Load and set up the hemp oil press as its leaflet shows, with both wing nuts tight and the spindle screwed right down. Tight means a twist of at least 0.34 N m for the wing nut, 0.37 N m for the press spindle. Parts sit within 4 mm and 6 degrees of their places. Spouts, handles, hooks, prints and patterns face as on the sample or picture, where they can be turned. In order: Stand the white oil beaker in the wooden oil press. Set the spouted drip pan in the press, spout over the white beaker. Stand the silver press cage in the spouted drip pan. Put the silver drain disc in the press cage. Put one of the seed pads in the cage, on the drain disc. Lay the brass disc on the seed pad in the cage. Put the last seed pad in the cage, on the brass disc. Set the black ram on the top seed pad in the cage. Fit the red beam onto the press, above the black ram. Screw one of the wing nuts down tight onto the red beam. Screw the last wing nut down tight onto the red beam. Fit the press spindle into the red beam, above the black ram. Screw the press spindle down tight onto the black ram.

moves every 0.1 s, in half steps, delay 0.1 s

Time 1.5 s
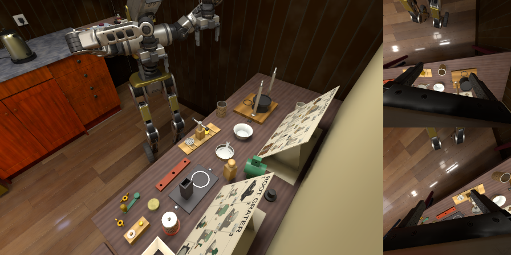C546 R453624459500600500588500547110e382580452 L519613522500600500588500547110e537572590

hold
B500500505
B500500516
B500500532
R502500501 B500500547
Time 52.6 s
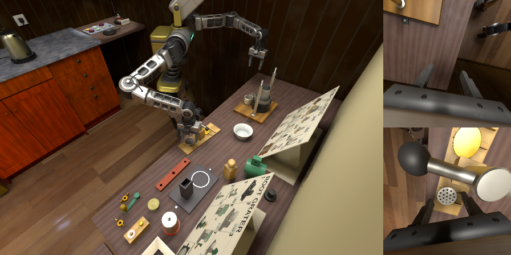C546 R491704422499600500595501470067e425627439 L605674559500600501424500565065e565615619

R500512500e500502500
R500506500e502498498
R500502500e500502500
hold
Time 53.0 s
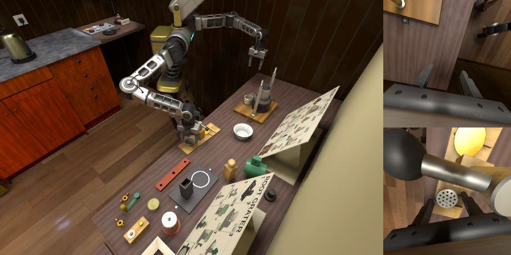C546 R491707422500600500595500470067e425628439 L605674559500600501424500565065e565615619

hold
hold
R500500500500500500480
hold
hold
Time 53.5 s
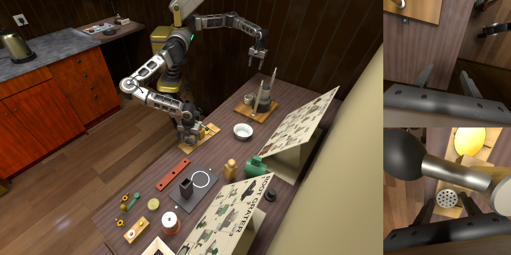C546 R491707422500600500595500470051e425628439 L605674559500600501424500565065e565615619

hold
R500500500500500500493
R500500500500500500504
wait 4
R500480500
R500454500
R500428502500502500500e484494513
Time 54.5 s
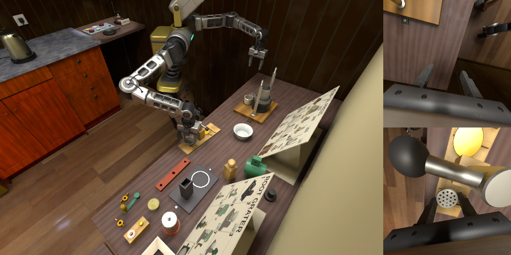C546 R491704422500600500595500470051e425628439 L605674559500600501424500565065e565615619

R500406500e486496512
R502390500500502500500e492492506
R504384504e498496500
R517396515500502500500e512496488
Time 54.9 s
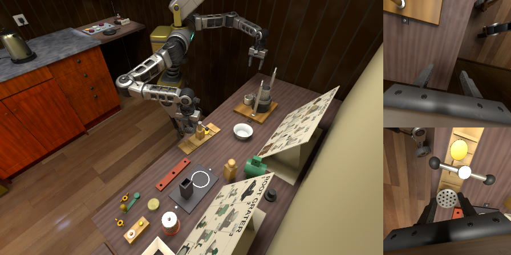C546 R491682422500600500595500468051e421626441 L605674559500600501424500565065e565615619

R531416529e525480473
R554442548502502502500e542468456
R572466567502504502500
R585482577
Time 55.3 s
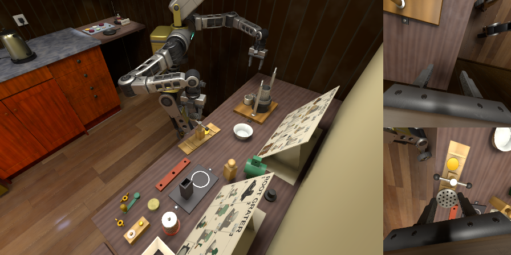C546 R500666431500600500594500467051e427622436 L605674559500600501424500565065e565615619

R589488583500502498500
R591492587
R591492587500504500500
R593492585
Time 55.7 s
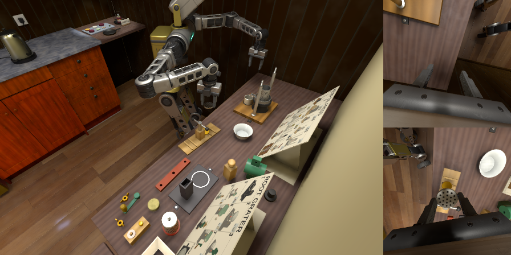C546 R520663449500600499594500465051e450616423 L605674559500600501424500565065e565615619

R593492585502502498500
R593492585502502498500e640466507
R593490585500504498500e639468521
R593488585e633476535
